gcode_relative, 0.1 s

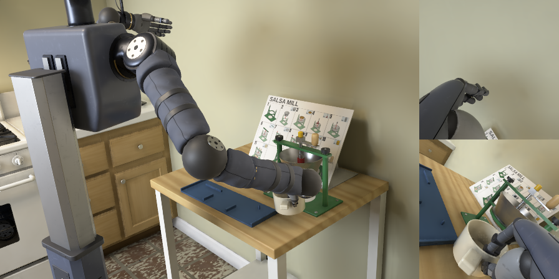R 335 -481 91, 31 21 -93, 78 51 38, 0, tips 12 40 123, 22 52 125, 8 55 125, -10 43 56, -22 42 51. L 516 115 610, 59 -79 -19, -77 -62 16, 96, tips 15 12 123, 21 -106 124, 4 -106 125, -13 -107 122, -28 -104 102. Base. Camera -670 -989 693, 74 59 -33, 60 -80 -8

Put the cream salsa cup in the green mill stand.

T1 G91 G1 X7.5 Y0.6 Z-3.1 A1.2 B0.7 C0.0 S0.0
